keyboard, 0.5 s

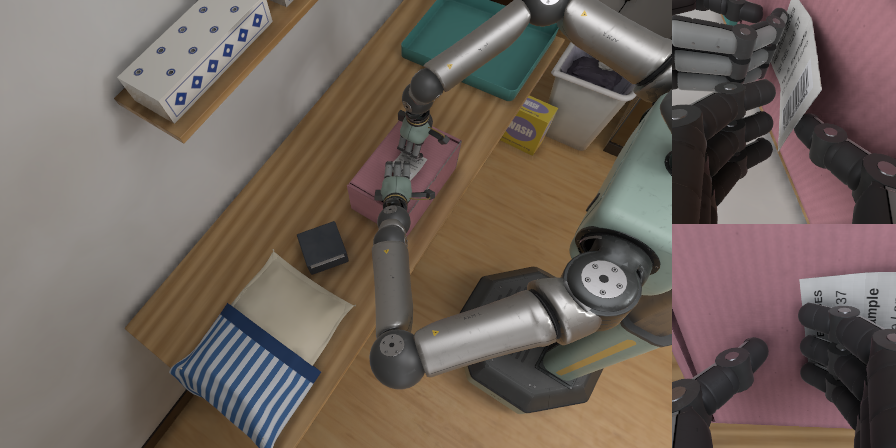R 99 1108 767, 3 99 10, -59 10 -80, 21, tips 0 -20 145, 23 18 147, 0 19 147, -23 18 147. L 39 1082 663, 9 49 86, -5 87 -49, 14, tips 0 16 145, 23 -15 146, 0 -15 146, -23 -14 146. Base. Camera 1276, -11 90 43, 99 12 0

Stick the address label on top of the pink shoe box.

R> a4 f1 s7 z2 index 0 -1 0 L> x1 thumb 0 1 1
